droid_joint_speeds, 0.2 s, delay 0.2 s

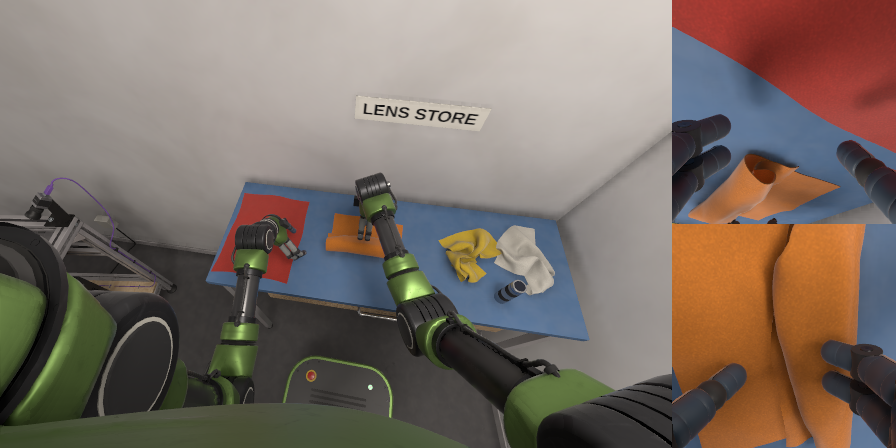R joints -24 23 73 -11 -72 -155, 578 -3 895, -23 0 -97, -97 -1 23, 50, tips 0 -34 145, 12 33 147, -12 33 147. L joints 7 -12 110 6 -52 -151, 494 209 896, 21 -38 -90, 88 48 0, 72, tips 0 45 146, 12 -44 147, -12 -44 146. Torso joints 720. Base. Camera 101 13 1710, 51 9 -86, 17 -99 0

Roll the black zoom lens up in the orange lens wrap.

[-0.18, -0.43, 0.53, -0.36, 0.29, 0.25, 0.58, 0.000, -0.006, 0.000, 0.000, 0.005, 0.000, 0.000, 0.000, 0.000, 0.00, 0.00, 0.00, 0.00, 0.00, 0.00, 0.43, 0.000, 0.000, 0.000, 0.000, 0.000, 0.000, 0.000, 0.000, 0.000, 0.000, 0.000, 0.000, 0.00]
